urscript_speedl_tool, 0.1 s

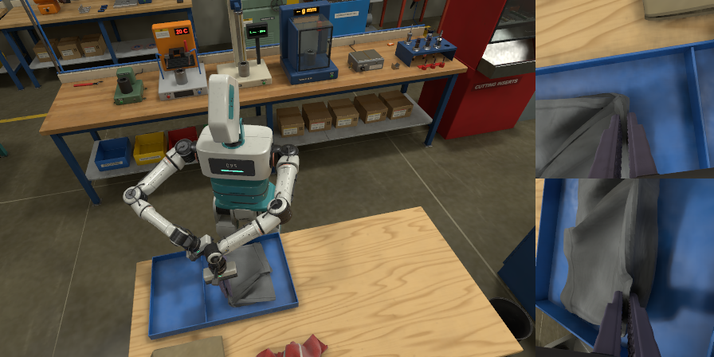R -266 1323 810, 59 81 7, -79 59 -19, 8. L -226 1322 643, 11 98 -15, -97 8 -21, 9. Base. Camera 1386, -3 70 71, 100 4 0

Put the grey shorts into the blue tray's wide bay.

speedl(in_tool([0.004, 0.055, 0.004, 0.07, -0.06, 0.00]), a=5) # right
rq_move(245) # right
speedl(in_tool([-0.003, 0.047, 0.033, 0.08, -0.01, 0.01]), a=5) # left
rq_move(243) # left
set_base([0.000, 0.000, 0.00])
